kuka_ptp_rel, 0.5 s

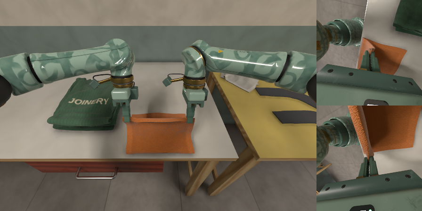R joints 104 25 -97 85 -109 115 -68, 485 -113 927, -32 0 -95, 95 -1 -32, 4. L joints 102 25 -94 84 147 -117 10, 487 110 930, -32 -1 -95, 95 2 -32, 4. Torso joints 263. Base. Head 0 45. Camera 179 0 1300, 71 0 -71, 0 -100 0

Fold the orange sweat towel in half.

R: PTP_REL {A1 -4.12, A2 -8.99, A3 -3.97, A4 -22.15, A5 -0.10, A6 -2.38, A7 -12.57}
R: GRIP(0.0)
L: PTP_REL {A1 -6.69, A2 -8.67, A3 1.70, A4 -22.31, A5 -5.92, A6 -1.41, A7 -12.71}
L: GRIP(1.4)
